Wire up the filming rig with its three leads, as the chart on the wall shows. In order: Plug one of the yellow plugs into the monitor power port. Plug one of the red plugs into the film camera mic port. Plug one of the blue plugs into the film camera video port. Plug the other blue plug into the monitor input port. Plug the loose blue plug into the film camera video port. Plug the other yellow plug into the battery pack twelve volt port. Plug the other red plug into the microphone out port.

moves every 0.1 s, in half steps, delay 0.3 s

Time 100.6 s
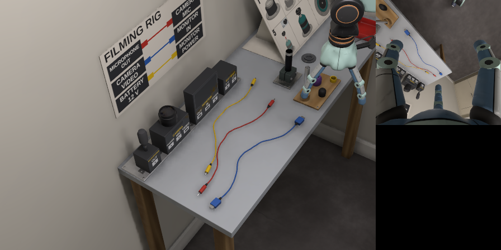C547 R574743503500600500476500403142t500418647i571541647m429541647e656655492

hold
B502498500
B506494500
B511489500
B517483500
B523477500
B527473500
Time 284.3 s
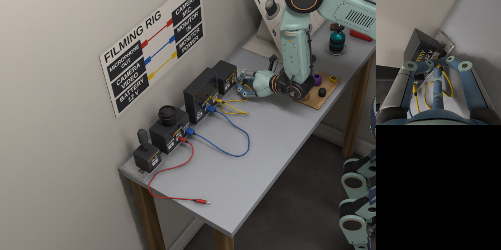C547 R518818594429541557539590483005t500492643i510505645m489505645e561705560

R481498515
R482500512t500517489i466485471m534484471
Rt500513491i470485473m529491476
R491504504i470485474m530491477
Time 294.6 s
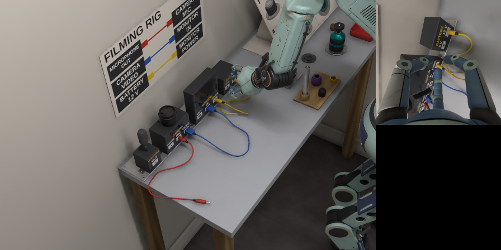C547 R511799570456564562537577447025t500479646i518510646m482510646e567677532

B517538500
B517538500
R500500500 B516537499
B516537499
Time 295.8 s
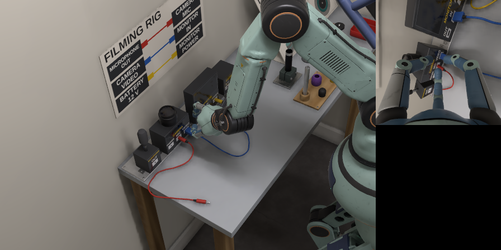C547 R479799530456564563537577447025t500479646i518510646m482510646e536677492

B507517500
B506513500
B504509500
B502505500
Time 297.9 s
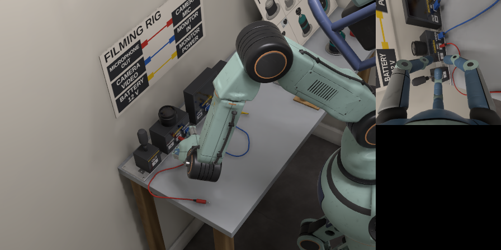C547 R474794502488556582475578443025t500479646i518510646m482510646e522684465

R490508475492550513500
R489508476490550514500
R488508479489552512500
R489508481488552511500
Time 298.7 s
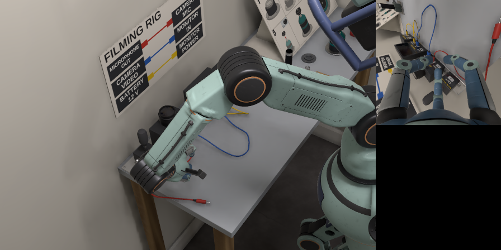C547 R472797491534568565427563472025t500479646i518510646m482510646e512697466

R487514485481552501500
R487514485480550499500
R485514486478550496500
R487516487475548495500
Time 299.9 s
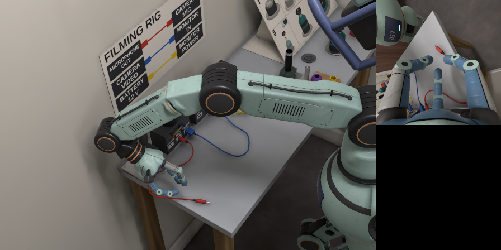C547 R466810478568571480432571520025t500479646i518510646m482510646e500725485

hold
hold
R527528496500496500500
R552556494500492500500t500503500i497499500m503499500
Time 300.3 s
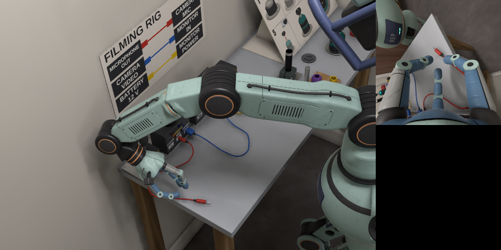C547 R467810478568571480432571520025t500479646i518510646m482510646e500725486

R553554493t500507497i491495496m509495496
R539536493t500503500i497499500m503499500
R525528495t500508496i489493494m511494494
R514524495t500500502i500500502m500500502
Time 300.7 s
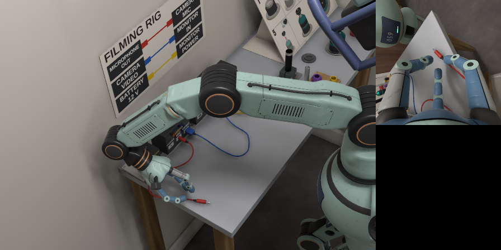C547 R475819477569570482432571517020t500482646i515509646m485509646e501723485

R505514497t500501502i499499502m501500502
R502506499t500499503i505504503m495504503
R502504499t500503501i503504501
R502506499t500505497i493498497m507498497
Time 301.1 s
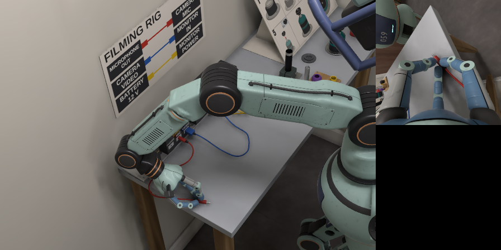C547 R478824476569570482432571517012t500486646i512505645m488505645e501723484

Rt500515491i481491489m519491489
R500506500t500522484i470485477m530485477
Rt500522485i468485473m533485473
Rt500520487
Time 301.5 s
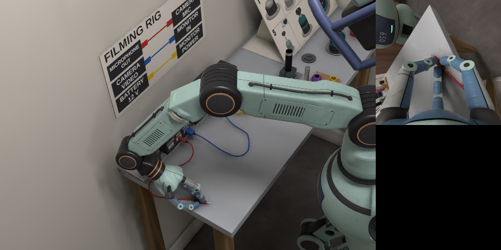C547 R478824476569571482432571517006t500491644i511503644m489503644e501723484

Rt500519487m531487474
R500502500
R500490500
R500476500
R500460500
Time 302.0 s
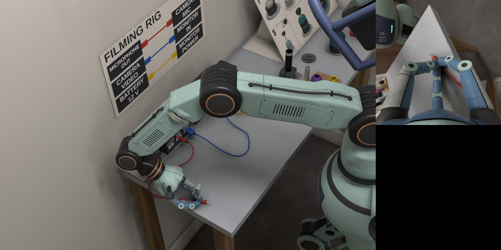C547 R478824476569570482432571517001t500494642i510501644m490501644e501723484

R500456500
R500472500
R500490500
hold
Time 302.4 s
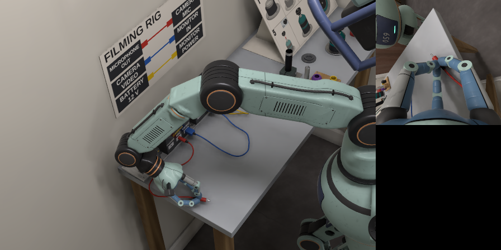C547 R479817476569571482431571517000t500495641i510501644m490501644e502717484

hold
hold
hold
R509492513506492501500
R516484528512480504500
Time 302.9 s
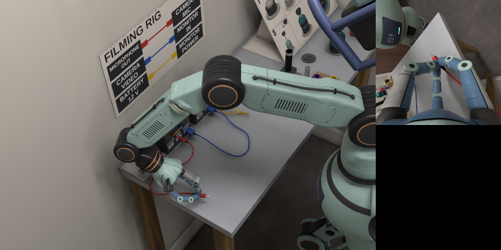C547 R479815476569571482432571517000t500495641i510501644m490501644e503716484

R515484526516466506500
R512490518519454506500
R510494515522446507500
R507494514521444505500
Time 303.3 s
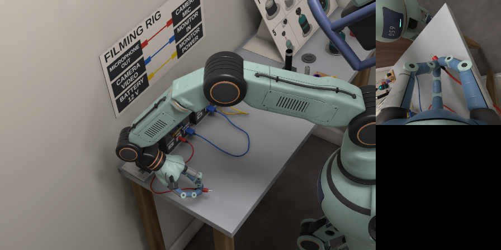C547 R481813482568574502427567510000t500496641i510501644m490501644e505711482

R506496515518444502500
R502496518518444502500
R501498516516442499500
R500498514515442497500
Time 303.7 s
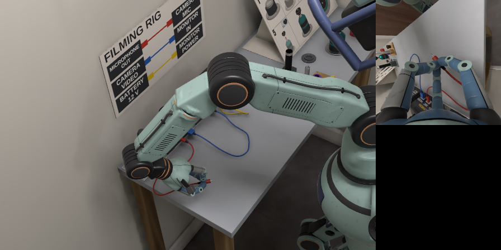C547 R483812486559573535424565491000t500496641i510501644m490501644e507705472

R497500517512444497500
R495500518511442495500
R491500516510442493500
R489500515509442492500
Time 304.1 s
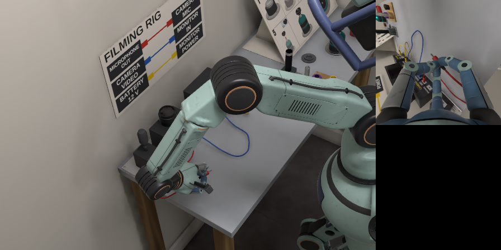C547 R482812490538567563434568468000t500496641i510501644m490501644e510701465

R487502513508444490500
R485502510507444488500
R482502510504442488500
R482504510502444489500
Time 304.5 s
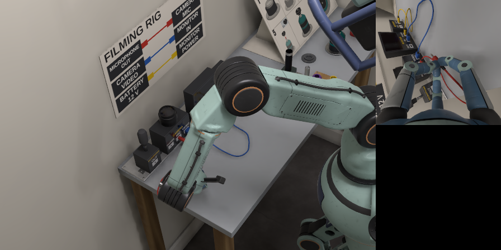C547 R479812494511561578457574448000t500496641i510501644m490501644e513698461

R482504510501444487500
R480504509501444484500
R477504509500446486500
R475504510497444485500
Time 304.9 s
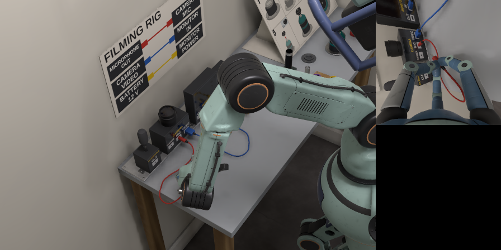C547 R473812496479560577495578438000t500496641i510501644m490501644e515694461

R474504508497444485500
R472504509497444485500
R470504509497442485500
R469506511497446485500
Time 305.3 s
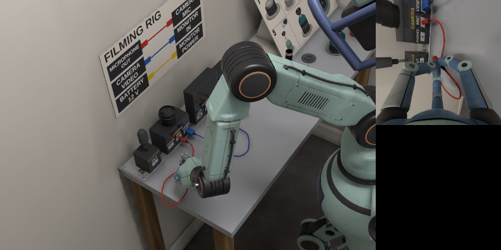C547 R468813497459564565525577441000t500496641i510501644m490501644e517690466

R464510515499460491500
R462512519499474496500
R475508513501486497500
R491502504500496500500
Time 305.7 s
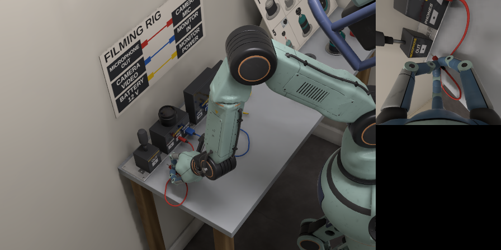C547 R459816500444569545554572457000t500496641i510501644m490501644e518688475

hold
R500498500
hold
hold
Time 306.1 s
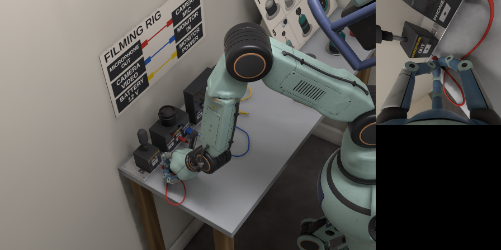C547 R457816501443570543556572459000t500496641i510501644m490501644e517689478

R491500508497498495500
R481498515493494490500
R484498516
R488498511
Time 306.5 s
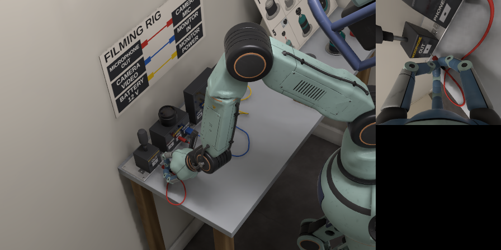C547 R456816501443571542557571458000t500496641i510501644m490501644e517689479

R490500507
R490500507
hold
hold
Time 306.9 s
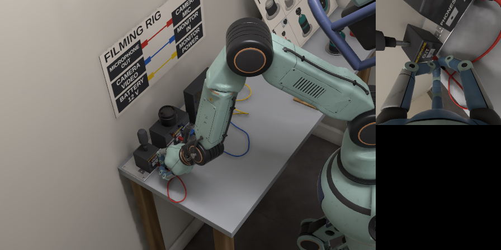C547 R453816504445573539560568458000t500496641i510502644m490501644e518688481

hold
R495502503
R493502507
R491500508t500515489
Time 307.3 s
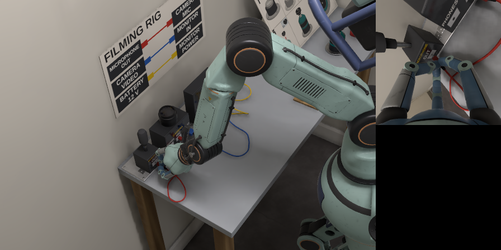C547 R452816504445574539560568458000t500497641i510502644m490501644e518688481

R490500507
R490500507
R490500507
R490500507
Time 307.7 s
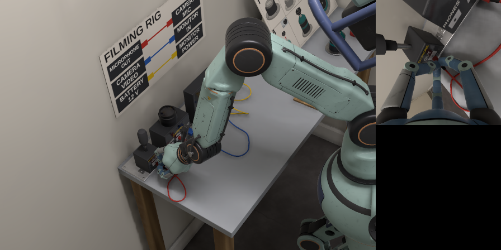C547 R452816505445574539561568458000t500497640i510502644m490502644e517689482

hold
hold
hold
R497500502m531486474
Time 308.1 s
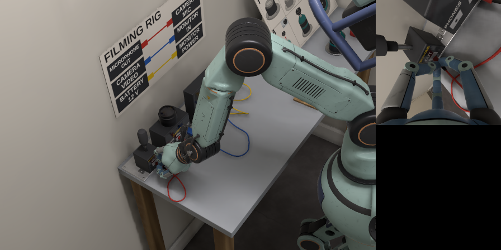C547 R451816505445574539561568458000t500498639i509503644m490502644e517689482

R500500500t500508495i476489482m525490482
R502504499508502512500t500495502i492498495m509499495
R502508499517502525500t500484507i505506502m495507502
R502510499522502529500t500484506i508508503m492508503
R502512499522502529500i509510503m491510503
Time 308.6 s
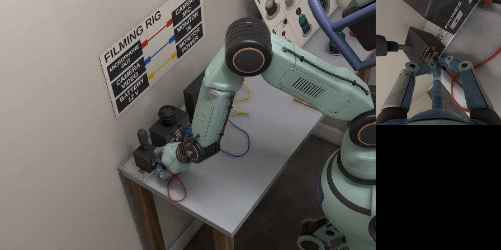C547 R451816505444573540560569458000t500498640i509503644m490502644e516690481

R502512496519502528500i508508502m493509502
R502508496519500528500i503502501m498503501
R502504496514500517500i500499500m501500500
R502502499i498498500m502498500
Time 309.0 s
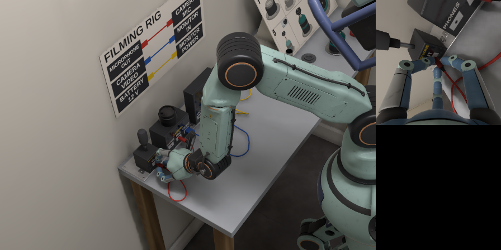C547 R451818505430550551541586470025t500481647i518511647m482511647e509700477

hold
Rt500505500i495497500m505497500
Rm505497500
Rt500505500i495497500m505497500
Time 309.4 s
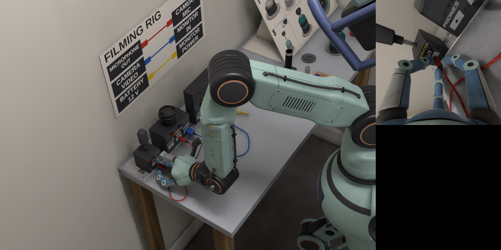C547 R452818505427542554534591476025t500481647i518511647m482511647e507705475

Rt500505500i495497500m505497500
Rt500503499i496497498m504497498
Rt500505497i494496496m507496496
Rt500508496i491495495m509495495
